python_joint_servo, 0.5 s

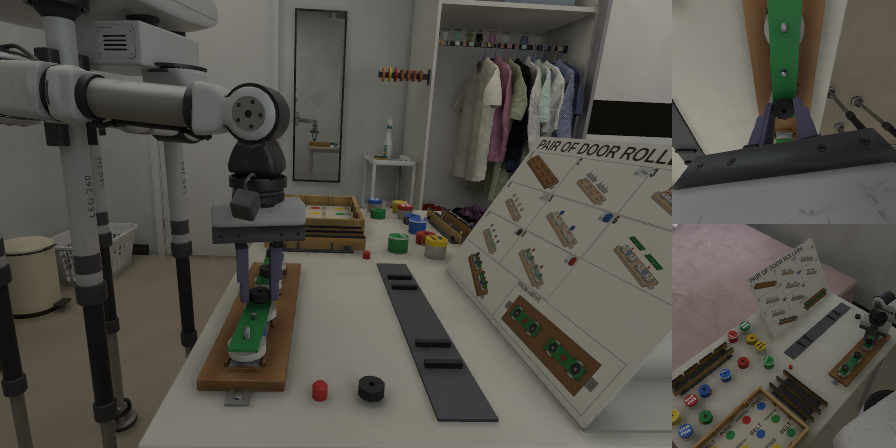R joints 97 95 -92 105 -86 86 69, 590 -350 56, 0 0 -100, -88 -48 0, 27. Torso joints 549. Base. Camera 792 -794 274, -22 94 -25, 97 23 4
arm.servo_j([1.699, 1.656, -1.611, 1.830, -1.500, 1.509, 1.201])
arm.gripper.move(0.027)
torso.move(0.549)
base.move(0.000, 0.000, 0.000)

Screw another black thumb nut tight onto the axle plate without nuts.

arm.servo_j([1.701, 1.680, -1.638, 1.834, -1.485, 1.473, 2.395])
arm.gripper.move(0.000)
torso.move(0.552)
